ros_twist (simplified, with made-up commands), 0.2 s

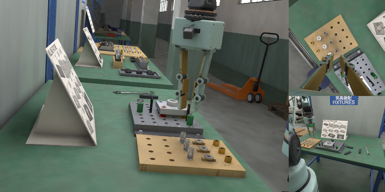R 696 360 130, -1 -2 -100, 74 -67 1, 29. Camera 944 1316 351, -12 -97 -22, -99 10 10

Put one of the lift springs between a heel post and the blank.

twist: {linear: {x: 0.025, y: 0.207, z: -0.070}, angular: {x: -0.01, y: -0.01, z: -0.12}}
gripper: {position: 0.029}
